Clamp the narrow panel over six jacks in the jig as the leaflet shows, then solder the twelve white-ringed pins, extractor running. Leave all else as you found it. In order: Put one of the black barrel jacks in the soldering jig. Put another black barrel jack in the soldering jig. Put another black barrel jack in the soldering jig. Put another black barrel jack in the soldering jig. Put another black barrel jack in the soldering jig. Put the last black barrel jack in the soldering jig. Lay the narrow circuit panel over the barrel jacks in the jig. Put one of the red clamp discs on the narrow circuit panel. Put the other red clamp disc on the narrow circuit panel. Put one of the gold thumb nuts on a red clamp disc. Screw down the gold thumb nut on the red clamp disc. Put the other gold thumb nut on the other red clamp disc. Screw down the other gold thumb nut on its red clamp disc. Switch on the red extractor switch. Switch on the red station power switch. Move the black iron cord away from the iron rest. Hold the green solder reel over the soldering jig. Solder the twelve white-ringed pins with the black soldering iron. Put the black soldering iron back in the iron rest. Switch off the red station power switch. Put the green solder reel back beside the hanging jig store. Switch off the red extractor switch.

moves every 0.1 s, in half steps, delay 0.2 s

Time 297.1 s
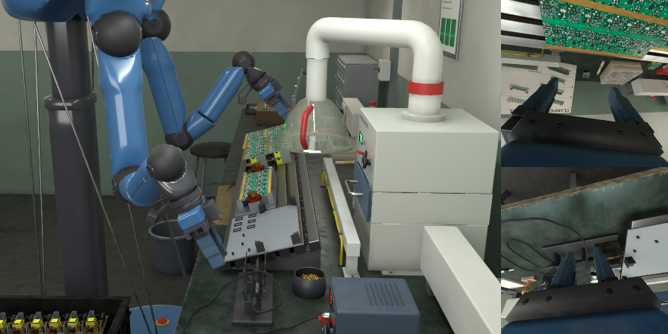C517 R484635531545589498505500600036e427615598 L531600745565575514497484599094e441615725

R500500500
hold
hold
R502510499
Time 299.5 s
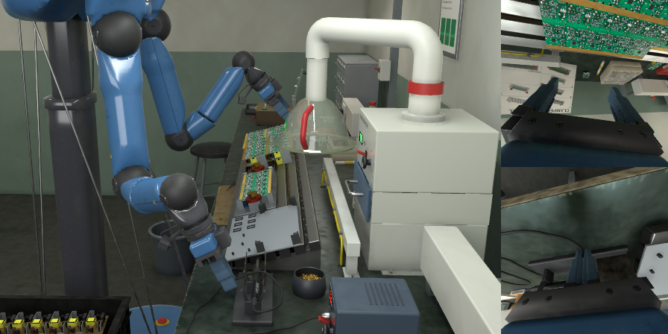C517 R490650531545589498505500600003e426615601 L531600745565575514497484599094e441615725

R496476499
R497456497
R500434494
R506422481
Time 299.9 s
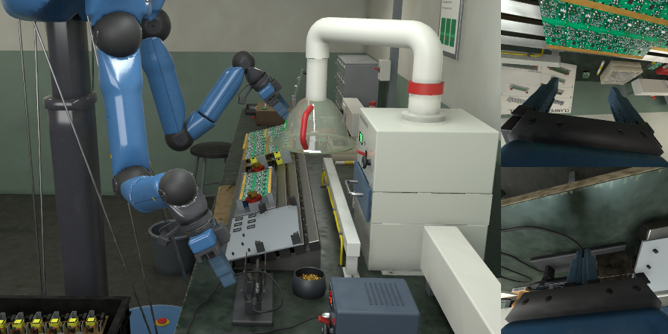C517 R489645531545589498505500600003e427615600 L531600745565575514497484599094e441615725

R514420463
R513434442
R504458418
R496482401
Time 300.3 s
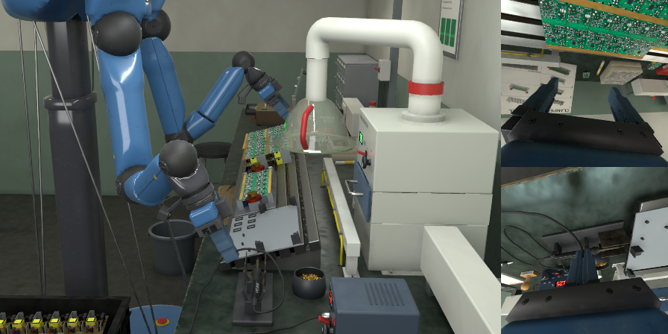C517 R492627521545589498504500600003e433612588 L531600745565575514497484599094e441615725

R490496397
R487502394497500499500
R485506395
R483514395
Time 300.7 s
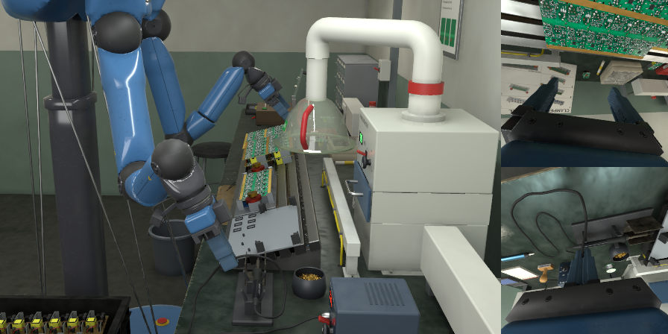C517 R490627498545589499504499600003e436604571 L531600745565575514498484599094e441615725

R480524399
R480532403
R477540408
R478546416
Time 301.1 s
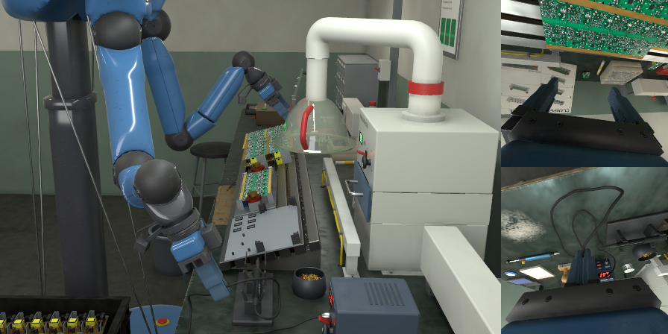C517 R487631479546589499504499600003e437593555 L531600745565575514498484599094e441615725

R481554435
R484558463
R492562496
R497558516
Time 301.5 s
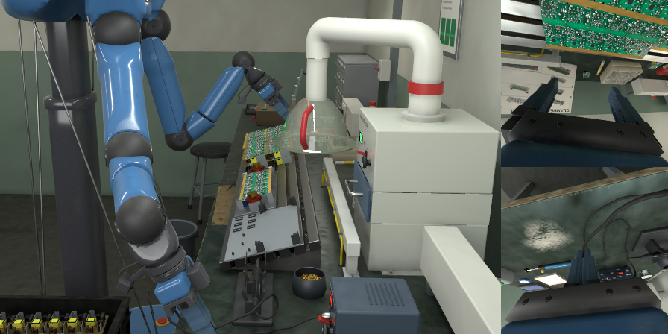C517 R483642465546589499504499600003e437580543 L531600745565575514498484599094e441615725

R500542517
R500524511
hold
hold
